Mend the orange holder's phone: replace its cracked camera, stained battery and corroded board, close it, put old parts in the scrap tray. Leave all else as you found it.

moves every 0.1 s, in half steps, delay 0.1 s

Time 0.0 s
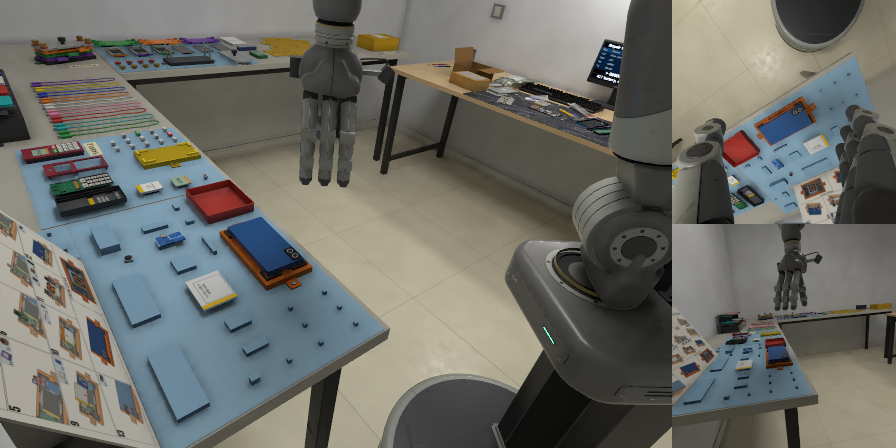C534 R501574417500600500505500400153t500408676i530590678m500590678r470590678e591481384

hold
R500494500
R500480500e500482500
R500464500e500464500
R500454500e500456500
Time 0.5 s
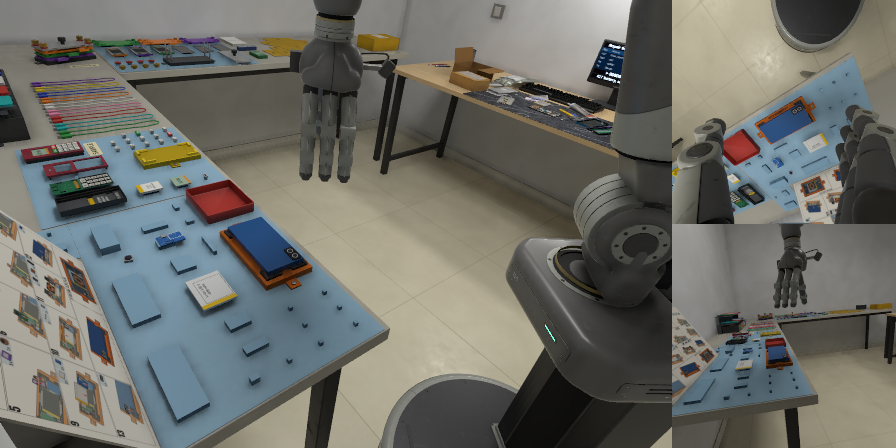C534 R501569417500600500505500400153t500408676i530590678m500590678r470590678e592478384

R500454500e500458500
R500458500e500460500
R500472500e498460500
R500488500
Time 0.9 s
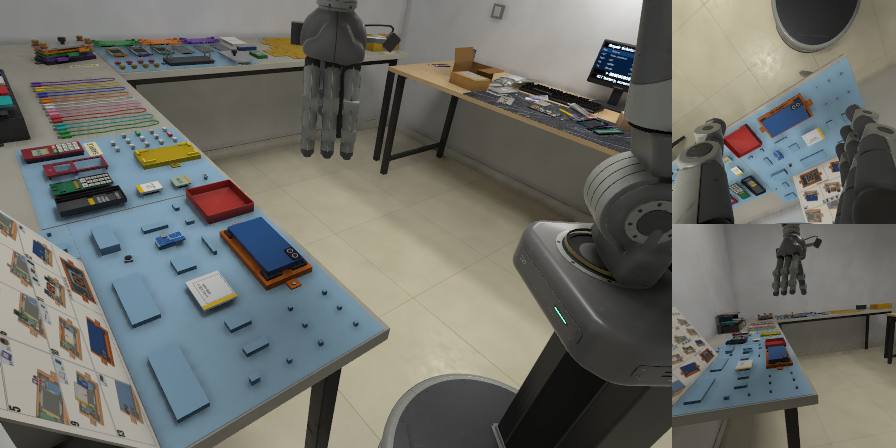C534 R501560417500600500505500400153t500408676i530590678m500590678r470590678e591469384

hold
hold
hold
hold
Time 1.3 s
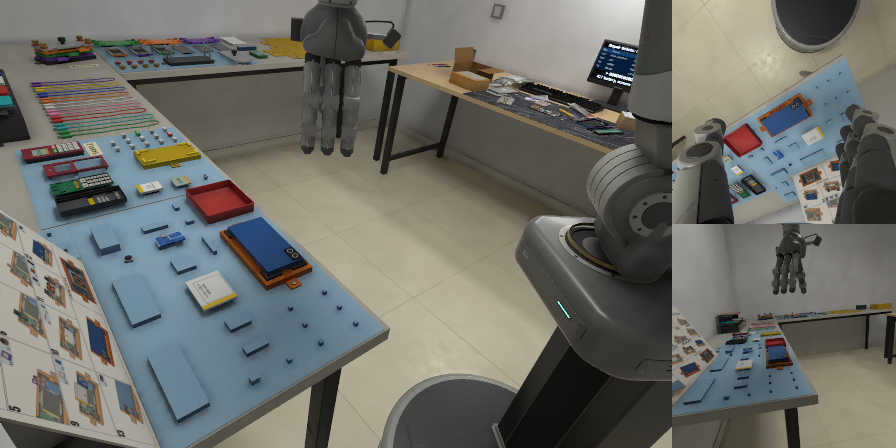C534 R501560417500600500505500400153t500408676i530590678m500590678r470590678e591468384

R499506480500502500500t500505500i500495500m500495500r500495500
R498512455500506500500t500512500i500488500m500488500r500488500
R497520421500508500500i500489500m500489500r500489500
R497528393500512500500t500510499i500490499m500490499r500490499
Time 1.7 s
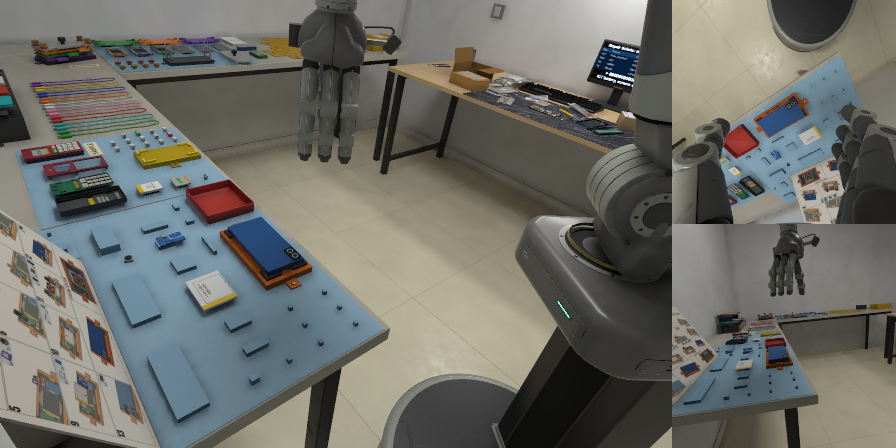C534 R501563407500600500501500400139t500418677i530579679m500579679r470579679e592468382

R499532379500514500500t500508499i500490499m500490499r500490499
R503532375498514500500t500507500i500489500m500489500r500489500
R511532376498512500500t500506500i500488500m500488500r500488500
R517532377498512500500t500507500i500488500m500488500r500488500
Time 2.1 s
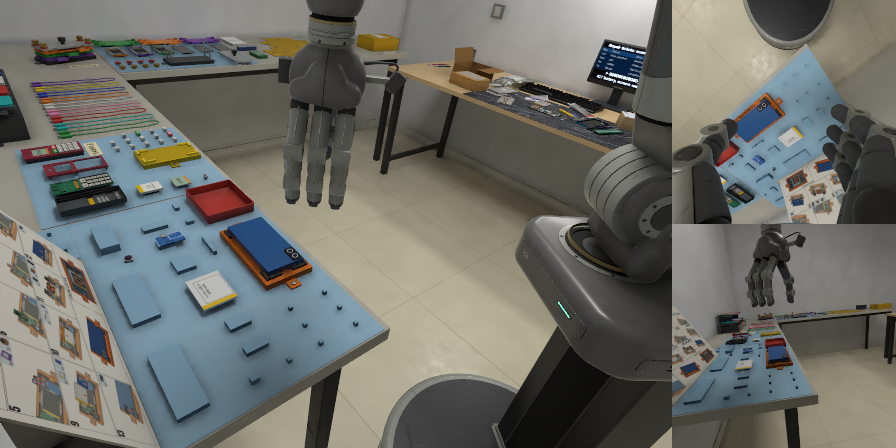C534 R501570381500600500491500400118t500426676i530567678m500567678r470567678e593467378

R523534378498514502500t500507500i500488500m500488500r500488500
R529534381498514502500t500508499i500488500m500488500r500488500
R537534382498514500500t500509499i500488500m500488500r500488500
R543534383498514500500t500510500i500488500m500488500r500488500
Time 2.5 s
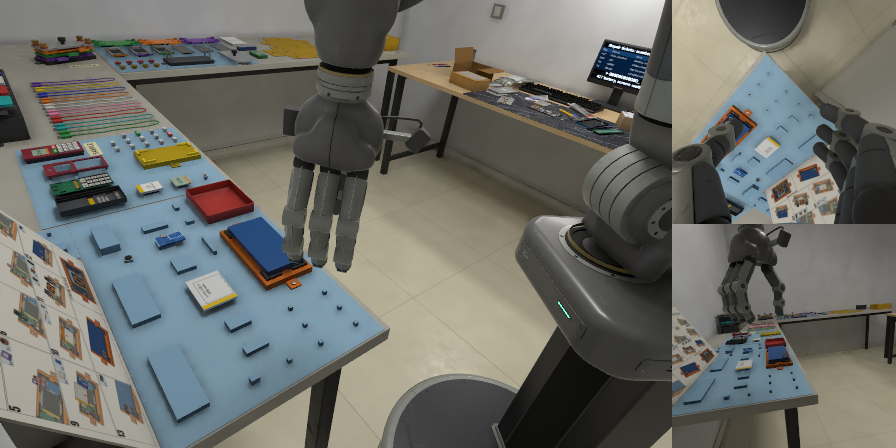C534 R507578354500600499480499402094t500435676i530552678m500552678r470552678e594467373

R550534388498516500500t500511500i500489500m500489500r500489500
R556534391498516500500t500511500i500495500m500495500r500495500
R561534394498514502500t500511500i500496500m500496500r500496500
R565534396498514502500t500511500
